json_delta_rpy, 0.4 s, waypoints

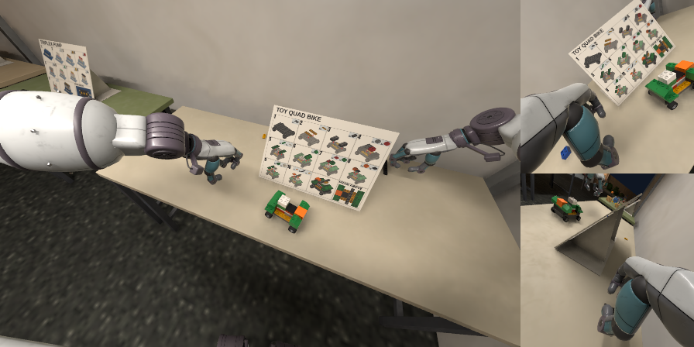R 735 -511 77, 0 1 -100, 32 95 0, 14, tips 24 34 134, 26 82 135, 9 55 93. L 589 169 135, 2 0 -100, -82 58 -2, 26, tips 24 -26 134, 25 -90 135, 9 -54 93. Base. Head 6 51. Camera 218 8 606, 63 7 -77, 11 -99 0

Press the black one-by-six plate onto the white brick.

{"right": {"position": {"x": 75.7, "y": -14.3, "z": -27.2}, "rotation": {"roll": -1.1, "pitch": 0.0, "yaw": 1.7}, "thumb": {"thumb_x": 0.0, "thumb_y": 0.2, "thumb_z": 0.0}, "index": {"index_x": 0.1, "index_y": -0.4, "index_z": -0.2}, "middle": {"middle_x": 0.0, "middle_y": 0.0, "middle_z": 0.1}}, "left": {"position": {"x": -0.2, "y": 0.0, "z": -0.2}, "rotation": {"roll": -0.2, "pitch": 0.1, "yaw": -0.7}, "thumb": {"thumb_x": 0.1, "thumb_y": 0.1, "thumb_z": 0.0}, "index": {"index_x": -0.8, "index_y": -0.4, "index_z": -0.1}, "middle": {"middle_x": -0.8, "middle_y": 0.0, "middle_z": -0.5}}, "head": {"pan": -0.4, "tilt": 0.0}}
